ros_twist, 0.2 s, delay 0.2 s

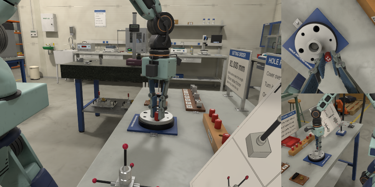R 471 163 67, 1 0 -100, 82 -57 1, 18. Base. Camera 440 -459 301, -4 96 -26, 100 5 2

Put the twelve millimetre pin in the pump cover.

twist: {linear: {x: 0.000, y: 0.000, z: 0.000}, angular: {x: 0.00, y: 0.00, z: 0.00}}
gripper: {position: 0.033}
cmd_vel: {linear: {x: 0.000, y: 0.000}, angular: {z: 0.00}}
